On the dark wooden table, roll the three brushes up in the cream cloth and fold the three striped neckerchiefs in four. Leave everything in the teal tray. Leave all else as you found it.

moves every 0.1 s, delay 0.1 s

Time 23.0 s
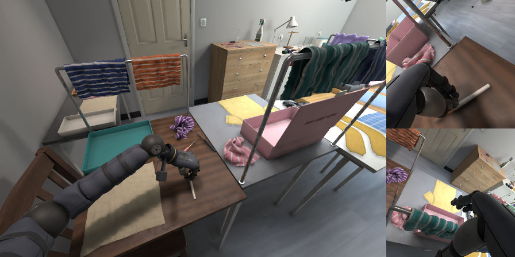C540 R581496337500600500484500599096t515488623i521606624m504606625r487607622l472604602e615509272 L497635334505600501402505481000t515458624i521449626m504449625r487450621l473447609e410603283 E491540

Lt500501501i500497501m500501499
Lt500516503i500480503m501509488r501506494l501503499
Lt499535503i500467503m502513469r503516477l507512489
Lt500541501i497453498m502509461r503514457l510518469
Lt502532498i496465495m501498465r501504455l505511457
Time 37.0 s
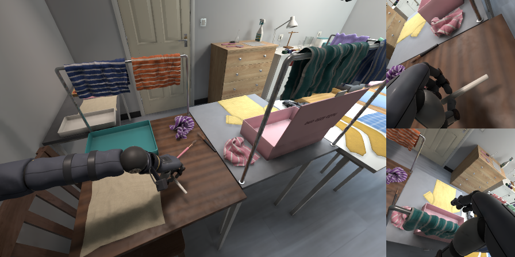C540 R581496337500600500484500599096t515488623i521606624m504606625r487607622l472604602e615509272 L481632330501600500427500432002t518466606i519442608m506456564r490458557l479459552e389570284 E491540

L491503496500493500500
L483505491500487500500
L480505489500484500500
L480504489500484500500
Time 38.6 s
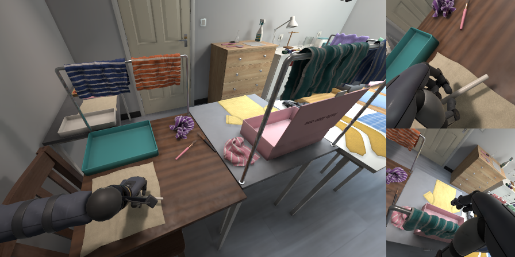C540 R581497337500600500484500599096t515488623i521606624m504606625r487607622l472604602e615509272 L452640314501600501500501400002t518466606i519442608m506456564r490458557l479459552e375580263 E491540

L481505490500484500500
L481505490500484501500
L480506489500484501500e497501493
L482505490500485500500
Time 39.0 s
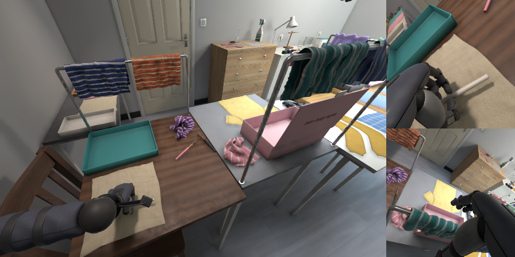C540 R581496337500600500484500599096t515488623i521606624m504606625r487607622l472604602e615509272 L443642310501600501524500403002t518466606i519442608m506456564r490458557l479459552e373583258 E491540

L488503494500491500500
hold
hold
hold
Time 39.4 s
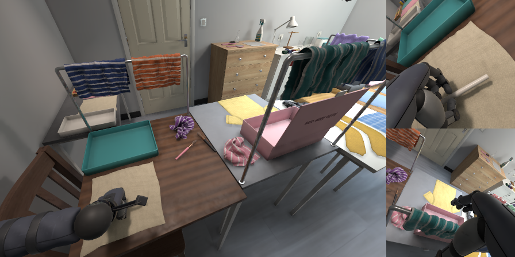C540 R581496337500600500484500599096t515488623i521606624m504606625r487607622l472604602e615509272 L438643307501600501538501407002t518466606i519442608m506456564r490458557l479459552e372582256 E491540

L501504500
L501508500
L501510499
L501509500500499500500
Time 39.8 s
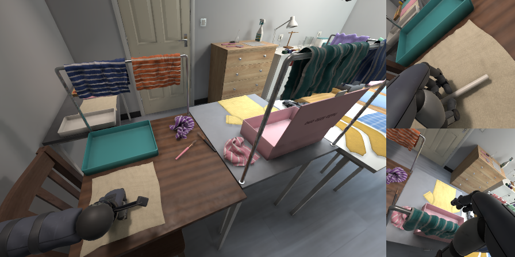C540 R581496337500600500484500599096t515488623i521606624m504606625r487607622l472604602e615509272 L438645307500600501538500407002t518466606i519442608m506456564r490458557l479459552e372583256 E491540

L500507500
L500505500
L500503500
L500503500
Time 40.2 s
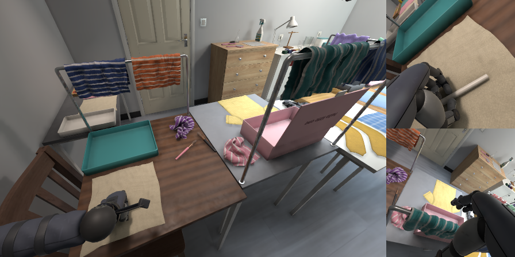C540 R581496337500600500484500599096t515488623i521606624m504606625r487607622l472604602e615509272 L438648307500600500538500408002t518466606i519442608m506456564r490458557l479459552e373585256 E491540

hold
hold
hold
Lt501499499i500502499
Lt500501500i500501500
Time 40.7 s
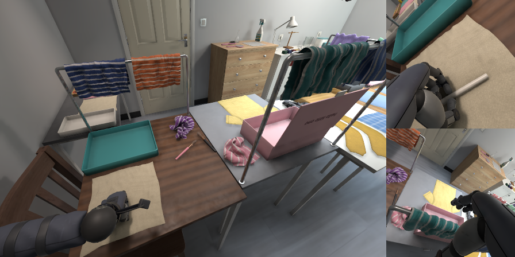C540 R581496337500600500484500599096t515488623i521606624m504606625r487607622l472604602e615509272 L438649307500600501538501408002t518466606i519441608m506456564r490458557l479459552e373585256 E491540

Lt500502500i500498500
Lt500503500i500497500
Lt500504501i500495500
Lt500504500
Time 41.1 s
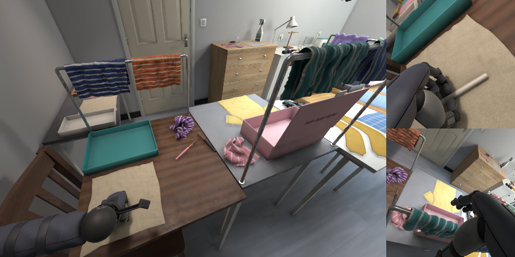C540 R581496337500600500484500599096t515488623i521606624m504606625r487607622l472604602e615509272 L438649307500600501538500408005t518468606i519440608m506456564r490458557l479459552e373585256 E491540

Lt499502500i499497500m500501504r500501502l500501502
Lt500501500i499498500m500500506r500503504l500501504
L500496500m500500506r500502506l500501503
L500491500m500500506
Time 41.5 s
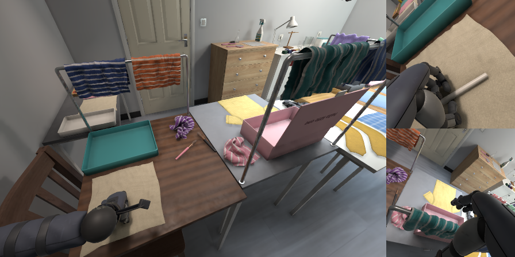C540 R581496337500600500484500599096t515488623i521606624m504606625r487607622l472604602e615509272 L438649307500600501538500408010t518471606i518436608m506456566r490458558l478460553e373585256 E491540

L500486500r500499503l500500502
L500485500m500500503r500500502
L500485500r500500502
L500485500r500500502l500500502
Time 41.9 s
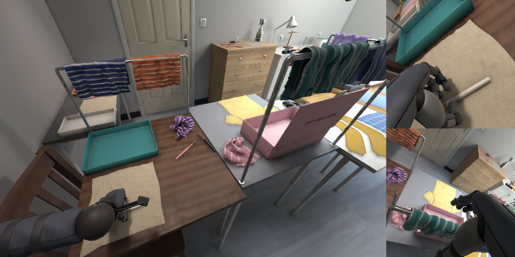C540 R581496337500600500484500599096t515488623i521606624m504606625r487607622l472604602e615509272 L438644307500600501538500408011t518471606i518435608m506456573r490460564l478460557e372584256 E491540

L500489500
L500495500
Ll501501501
hold
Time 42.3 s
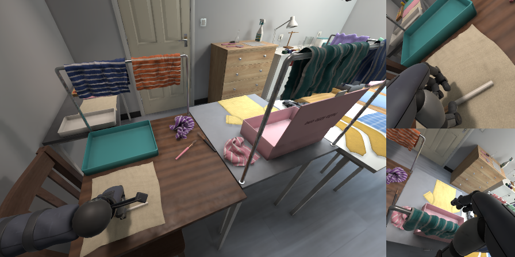C540 R581496337500600500484500599096t515488623i521606624m504606625r487607622l472604602e615509272 L438640307500600501538500408011t518471606i518435608m506456574r490460566l478460559e372582256 E491540

hold
L509497513500498500500e509500518
L517493526500495500500
L521491532500493500500
L521491532500493500500
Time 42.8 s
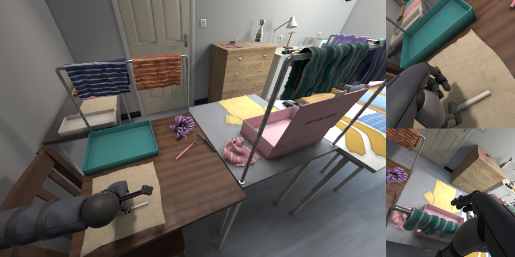C540 R581496337500600500484500599096t515488623i521606624m504606625r487607622l472604602e615509273 L442638313500600501541500409011t518471606i518435608m506456574r490460566l479461560e376582264 E491540

L521491531500493500500
L520491531500493500500
L520492531500494500500e528499529
L520492531500494500500
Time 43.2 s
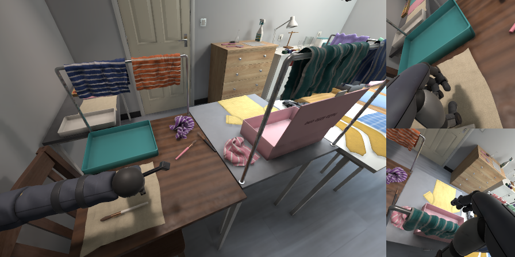C540 R581496337500600500484500599096t515488623i521606624m504606625r487607622l472604602e615509272 L451635326500600500551500414011t518471606i518435608m506456574r490460566l479461560e387585277 E491540

L520491531501493500500
L521493532501493500500
L523499533500493500500
L525505535500493500500
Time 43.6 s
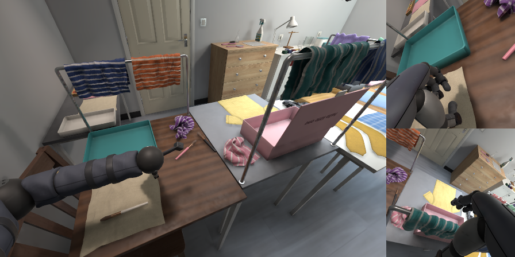C540 R581496337500600500484500599096t515488623i521606624m504606625r487607622l472604602e615509272 L460631340500600500559500419011t518471606i518435608m506456574r490460566l479461560e400584288 E491540

L526508536501493500500e541500520
L527509537501493500500e542498518
L526509537501492500500
L526509536501492500500
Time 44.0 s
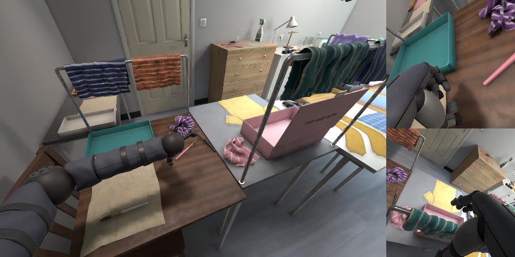C540 R581496337500600500484500599096t515488623i521606624m504606625r487607622l472604602e615509272 L470634353500600500567500425011t518471606i518435608m506456574r490460566l479461560e417585297 E491540

L526508536501493500500
L526508536501493500500e554486511
L522507532501494500500e553485508
L518505528501495500500e551489501
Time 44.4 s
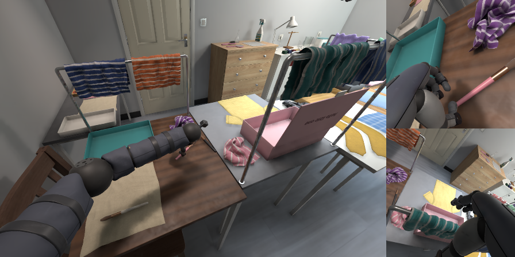C540 R581496337500600500484500599096t515488623i521606624m504606625r487607622l472604602e615509272 L481638369500600500575499433011t518471606i518435608m506456574r490460566l479461560e440582302 E491540

L516506523501495500500
L510503514
hold
hold
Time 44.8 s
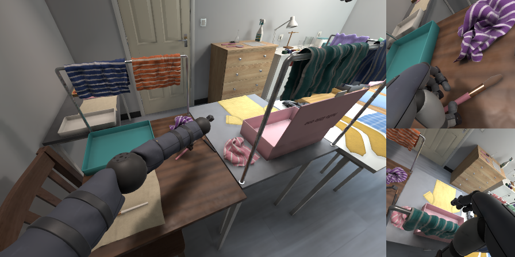C540 R581497337500600500484500599096t515488623i521606624m504606625r487607622l472604602e615509272 L489641380500600500580500440011t518471606i518435608m506456574r490460566l479461560e460579301 E491540

hold
hold
hold
L501505500i500499500
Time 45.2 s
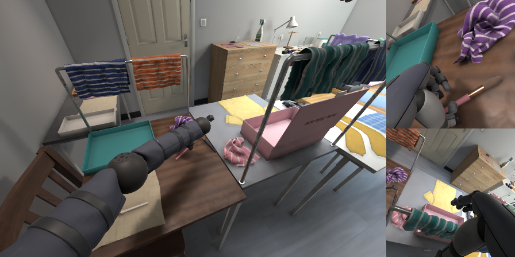C540 R581497337500600500484500599096t515488623i521606624m504606625r487607622l472604602e615509272 L489640381500600501580500440011t518471606i518435608m506456574r490460566l479461560e461579301 E491540

L500510500
L500512500
L501512500t500501500
L501510500
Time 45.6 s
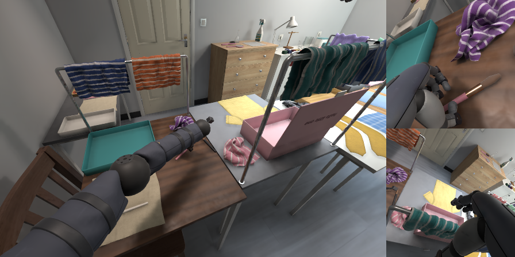C540 R581497337500600500484500599096t515488623i521606624m504606625r487607622l472604602e615509272 L489644381500600501580500440011t518471606i518434608m506456574r490460566l479461560e462580300 E491540

L500507500
L500504500
hold
hold
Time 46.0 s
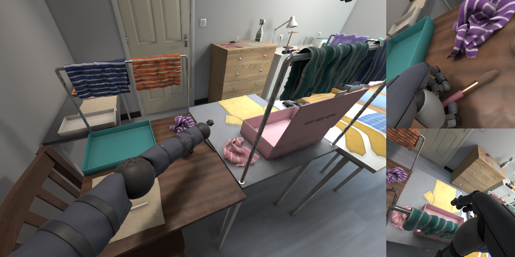C540 R581497337500600500484500599096t515488623i521606624m504606625r487607622l472604602e615509272 L489647381500600501580500440012t518472606i518434608m506456574r490460566l479461560e465581299 E491540

hold
R500502500 L500502500
R500506500e500507500 L500506500e500506501
R500510500e499510500 L500509500e498510501
R500508500e499508500 L499508500e498509501
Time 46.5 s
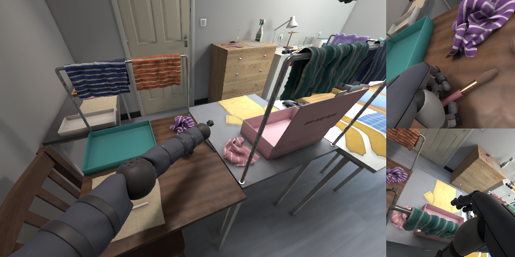C540 R581497337500600500484500599096t515488623i521606624m504606625r487607622l472604602e615510272 L490648381500600501580500440012t518472606i518434608m506456574r490460566l479461560e465581299 E491540

R499502500
hold
hold
hold
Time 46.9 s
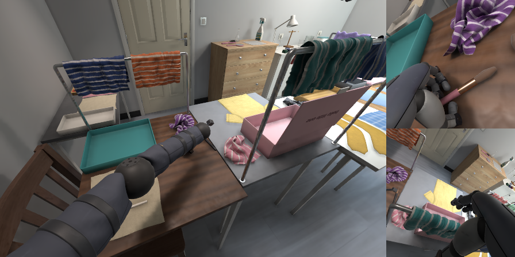C540 R581496337500600500484500599096t515488623i521606624m504606625r487607622l472604602e615509272 L489647381500600501580501440012t518472606i518434607m506456574r490460566l479461560e465581300 E491540

Lt500496500i500503501
Lt500495500i500504500
hold
Li501505500
Lt500502500i500500501
Lt500500499i500502499m500500499r500500499l500499499
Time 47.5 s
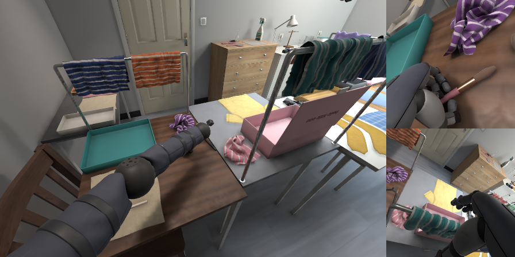C540 R581497337500600500484500599096t515488623i521606624m504606625r487607622l472604602e615509272 L489647381500600501580501440006t518468606i518438607m506456574r490460566l479461560e465581300 E491540

Lt500498499i500502499m500500497r500500497l500500497
Lt500496499i500503499l501500497
Lm500500497r500500497l501500497
L500500500i500504499m500500497r500500497l501499497
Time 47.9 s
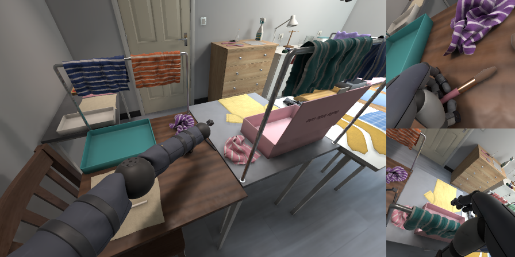C540 R581497337500600500484500599096t515488623i521606624m504606625r487607622l472604602e615509272 L489647381500600501580501440006t518468606i518438607m506456572r490460564l479461557e465581300 E491540

Lm500500497
Lt500497499m500500497r500500497l500500498
Lm500500497l500500498
hold
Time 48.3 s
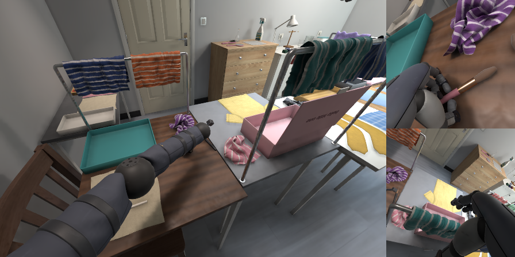C540 R581497337500600500484500599096t515488623i521606624m504606625r487607622l472604602e615509272 L489647381500600501580500440005t518468606i518439607m507456568r491460561l479460554e465581300 E491540

Lm500500497r499499498l500499499
hold
hold
L500497500
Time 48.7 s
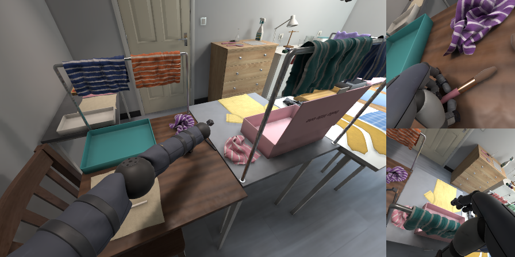C540 R581497337500600500484500599096t515488623i521606624m504606625r487607622l472604602e615509272 L489647381500600501580500440005t518468606i518439607m507456564r490459558l479459553e465581300 E491540

L500493500r500498499
L499490500
L499490500t501496498m500499500
L500490500
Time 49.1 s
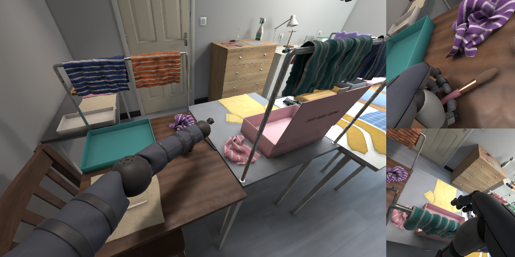C540 R581497337500600500484500599096t515488623i521606624m504606625r487607622l472604602e615509272 L489644381500600501580500440004t518467606i518440607m507456564r490458557l479459553e463580300 E491540

L500490499
L496487494499502500500t500497499i500503499
L493484488499504500500
L490482486499504500500
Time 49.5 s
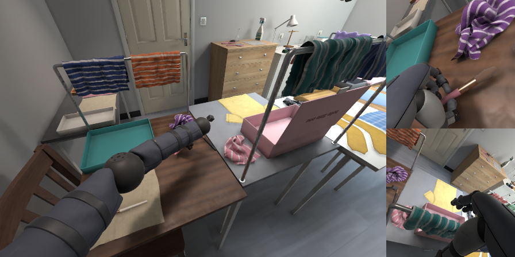C540 R581497337500600500484500599096t515488623i521606624m504606625r487607622l472604602e614509272 L488639379500600500579500438004t518467606i518440607m507455564r490457557l479459553e458579302 E491540

L489483484499505500500
L485489475500506500500
L480497465500507500500e446504496
L477501460499507500500
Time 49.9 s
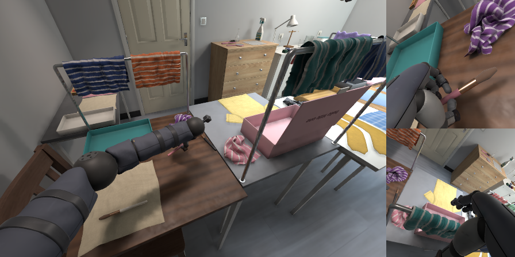C540 R581497337500600500484500599096t515488623i521606624m504606625r487607622l472604602e615509272 L484633372500600500574500433004t518467606i518440607m507455564r490457557l479459553e440579303 E491540

L476500460499507500500
L476501460499507500500
L477501460499507500500
L477501460499508500500e459501483
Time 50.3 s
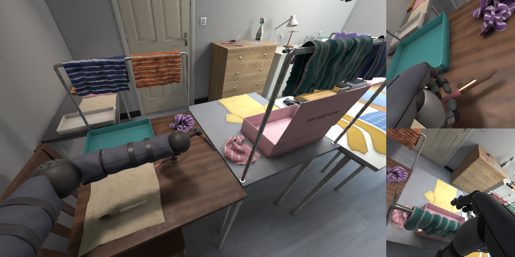C540 R581496337500600500484500599096t515488623i521606624m504606625r487607622l472604602e615509272 L473633353500600500566500425004t518467606i518440607m507455564r490457557l479459553e419582298 E491540

L477501460499508500500e461499482
L476501460499507500500e463499480
L477501460499507500500
L477501461499507500500
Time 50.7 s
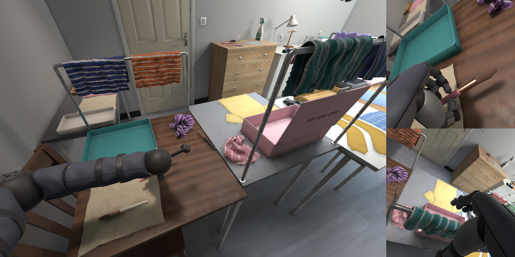C540 R581497337500600500484500599096t515488623i521606624m504606625r487607622l472604602e615509272 L463633335500600500557500418004t518467606i518440607m507455564r490457557l479459553e402582290 E491540

L477501461499507500500
L477500461500507500500
L477500460500508500500e467493470
L477501460499508500500e468491468
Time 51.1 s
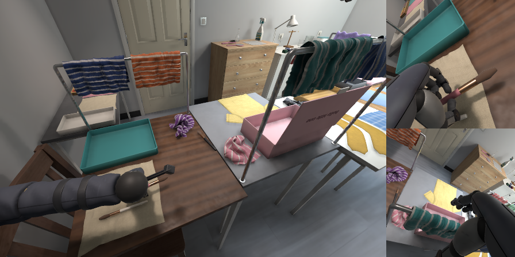C540 R581497337500600500484500599096t515488623i521606624m504606625r487607622l472604602e615509272 L453634318500600500548500412004t518467606i518440607m507455564r490457557l479459553e388582279 E491540

L477501463499507500500e472492466
L482505473499505500500e479496471
L486509483e486498479
L488512489500502500500
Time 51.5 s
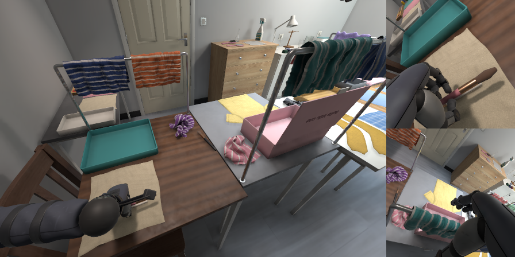C540 R581496337500600500484500599096t515488623i521606624m504606625r487607622l472604602e615509273 L444635305500600500539500408004t518467606i518440607m507455564r490457557l479459553e376579265 E491540

L489512490500502500500
L488512489500502500500
L489510490500502500500
L493506493
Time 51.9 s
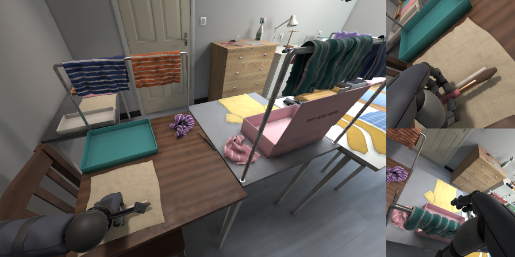C540 R581496337500600500484500599096t515488623i521606624m504606625r487607622l472604602e615509272 L439640300500600500537500407004t518467606i518440607m507455564r490457557l479459553e371578257 E491540

L498502498
hold
hold
L500503500
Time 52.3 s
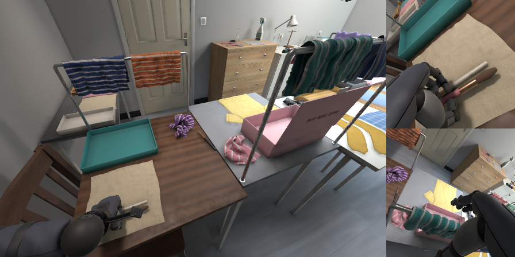C540 R581496337500600500484500599096t515488623i521606624m504606625r487607622l472604602e615509272 L438641299500600500536500407004t518467606i518440607m507455564r490457557l479459553e370578254 E491540

L499506500
L499508501500499500500
L500507501
L501505500
